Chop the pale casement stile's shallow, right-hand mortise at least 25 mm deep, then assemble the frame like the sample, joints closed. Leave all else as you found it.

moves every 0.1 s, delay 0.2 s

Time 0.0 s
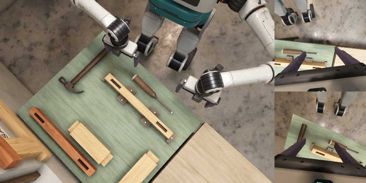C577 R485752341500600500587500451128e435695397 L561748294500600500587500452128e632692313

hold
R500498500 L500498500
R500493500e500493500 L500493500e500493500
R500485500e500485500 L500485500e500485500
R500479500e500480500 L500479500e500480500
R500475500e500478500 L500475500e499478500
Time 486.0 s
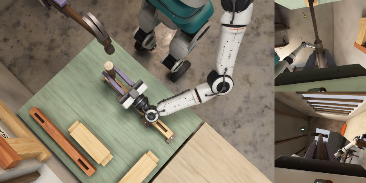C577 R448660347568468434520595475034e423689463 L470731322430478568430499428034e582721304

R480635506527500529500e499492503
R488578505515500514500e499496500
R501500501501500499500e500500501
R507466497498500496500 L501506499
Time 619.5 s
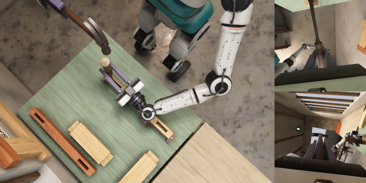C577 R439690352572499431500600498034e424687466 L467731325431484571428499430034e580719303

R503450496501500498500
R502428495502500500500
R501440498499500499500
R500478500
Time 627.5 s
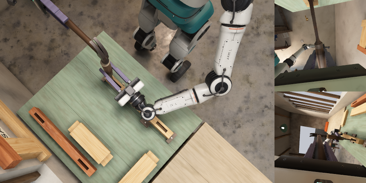C577 R438696352572500431498600499039e424687465 L467731325431484571428499430034e580719303

R502426495501500500500e494475500
R501440498e496483498
R500479500e499496499
Re500501499
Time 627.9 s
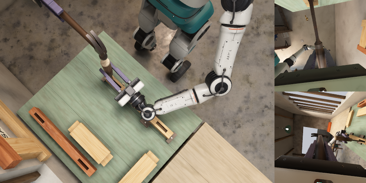C577 R439676351572499431501600499034e423684465 L467731325431484571428499430034e580719303

hold
hold
hold
R510465498483500483500
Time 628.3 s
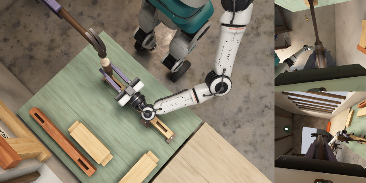C577 R438674351572500431500600500034e422682465 L467731325431484571428499430034e580719303

R517441497472500471500
R509470500
R497526501502500501500
R487595503520500521500
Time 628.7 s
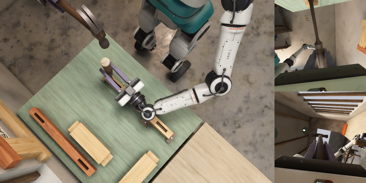C577 R443660351568466435524594476034e424688465 L467731325431484571428499430034e580719303

R482635506527500529500
R490578505515500514500
R502500500500500498500
R507465496497500495500
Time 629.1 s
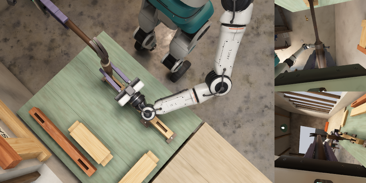C577 R437696352572500431498600498039e424689465 L467731325431484571428499430034e580719303

R509445496493500491500
R510414497484500484500
R510406497480500480500e498498495 L501505500
R505451499488500488500e498497496
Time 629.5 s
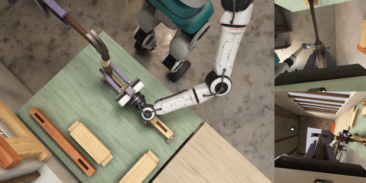C577 R441674351570480432514598485034e424690465 L467731325431484571428499430034e580719303

R497519501503500503500e500499501
R487597503520500520500e500497503
R481636505527500528500e500499500
R490579504515500514500e500503498
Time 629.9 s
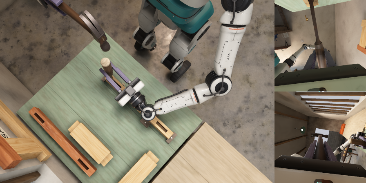C577 R441671351571480432514598485034e424688465 L467731325431484571428499430034e580719303

R501497500500500498500e500501500
R503450496501501498500e497486503
R502426496501500500500e494475500
R501440499e496482498
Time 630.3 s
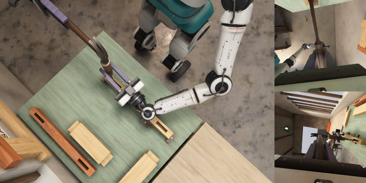C577 R438689351572498431502600499034e423687465 L467731325431484571428499430034e580719303

R500479500499500498500e498495497
R499496499e500502499
Re500503499
Re500503499 L501506499
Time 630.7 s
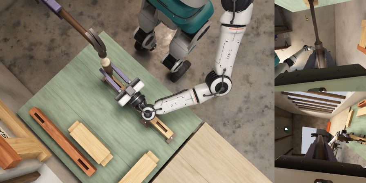C577 R438675351572501431500600501034e422682465 L467731325431484571428499430034e580719303

hold
R502491500495500495500
R511465499482500484500 L501505500
R517446499473500474500 L501505500
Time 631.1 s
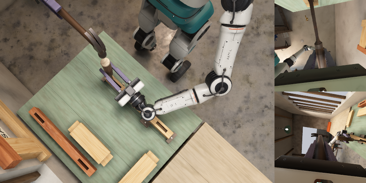C577 R438674351572500431501600500034e422682465 L467731325431484571428499430034e580719303

R509474500
R498525501502499501500
R488595503520500521500
R482634506527501529500 L500506499
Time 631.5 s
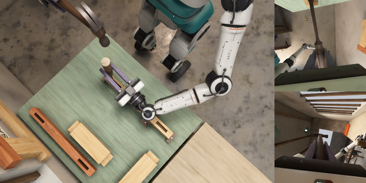C577 R443663351569469434522595478034e424690465 L467731325431484571428499430034e580719303

R489578505515500514500
R501500500500500497500
R507466497497500495500
R510445496492500492500
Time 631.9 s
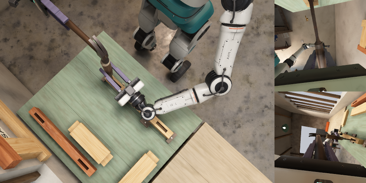C577 R438695352572496431502600497034e424691465 L467731326431485571428499430034e580719303

R511413496483500484500
R511407497480499479500e499499495
R505452499489499488500e499498497
R497519501503500503500e500499501
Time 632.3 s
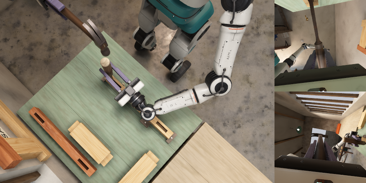C577 R442668351569474433518597481034e424690466 L467731325431484571428499430034e580719303

R486597502520500520500e501498505
R480636506527500528500e500499500
R489579505515500514500e501502501
R501498500501500499500e501500503
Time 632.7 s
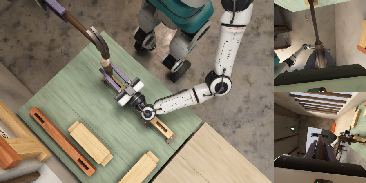C577 R439689352572498431500600498034e424688466 L467731325431484571428499430034e580719303

R503450495501500499500e497484503
R501425495501500500500e494475499
R501440498499500499500e496483498
R500479500e499496499 L501505500
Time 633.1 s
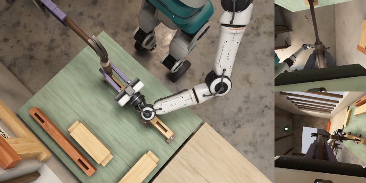C577 R438679351573499431501600499034e423684465 L467731325431484571428500430034e580719303

Re500502499
L501506499
R503491499494500495500
R511465497483500483500
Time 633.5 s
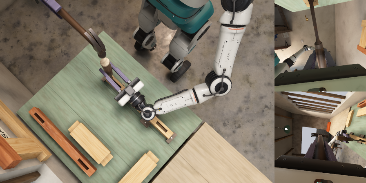C577 R438674351572501431500600501034e422682465 L467731325431484571428499430034e580719303

R516445497473500473500
R509472500483500483500 L501505499
R498524501502499502500
R487595503520500521500
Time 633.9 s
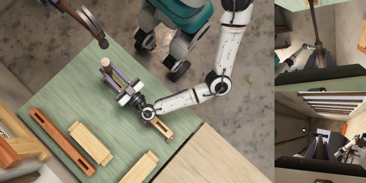C577 R443661350568466435523594476034e424690464 L467731325431484571428499430034e580719303

R481635506528501528500 L500506499
R489578505515500513500
R502500500500500498500 L501506499
R508465497497500495500
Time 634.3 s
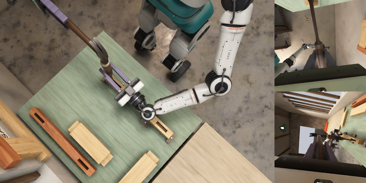C577 R437696352572501431498600499039e424689465 L467731325431485571428499430034e580719303

R510445496492500492500 L501506499
R511414496483500484500e498493499
R511407497480500480500e498497495
R505451499489499489500e499501496
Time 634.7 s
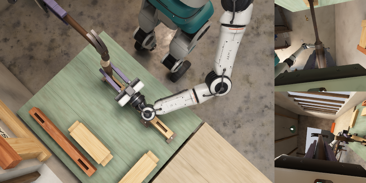C577 R442673351570479432514598485034e424689465 L467731325431484571428499430034e580719303

R497519501503499503500e500501500
R486597502520500520500e501499504
R480636506528501528500e500499501
R489578505515500514500e500501499
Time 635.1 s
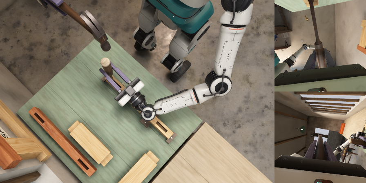C577 R441679351572489431507599491034e424688465 L467731325431484571428499430034e580719303

R501498500500500498500e501501502 L501505499
R503451496501501498500e497484504
R502426496501500500500e495475502 L501506498
R501440499e496483498
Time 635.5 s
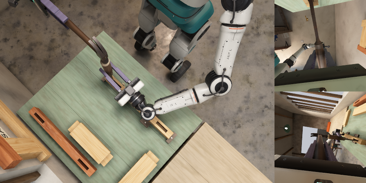C577 R438692352572497431502600498034e424690465 L467731325431484571428499430034e580719303

Re499497498
R499496500498500497500
hold
hold
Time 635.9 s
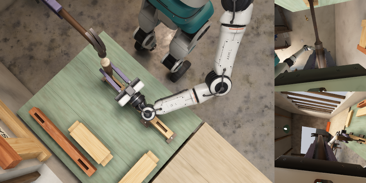C577 R438674351572502431498600501034e422682465 L467731325431484571428499430034e580719303

R510466497483500483500
R517443497471500472500
R510471500482500481500 L501505500
R498526501502500501500
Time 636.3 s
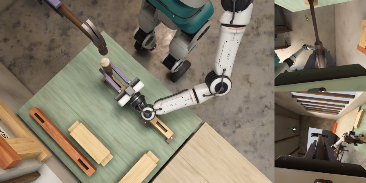C577 R442664351570478432515598484034e423685465 L467731325431484571428499430034e580719303

R487595503520500521500 L501506499
R482635505528500528500
R490578504515500514500 L500506499
R502500500500500498500
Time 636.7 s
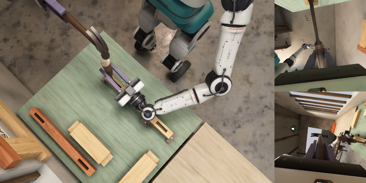C577 R438694352572501431498600500035e424689465 L467731325431484571428499430035e580719303

R507465497497500495500
R509445496492500491500e498489504
R511414497483500484500e498492500
R511408498480500480500e499502495
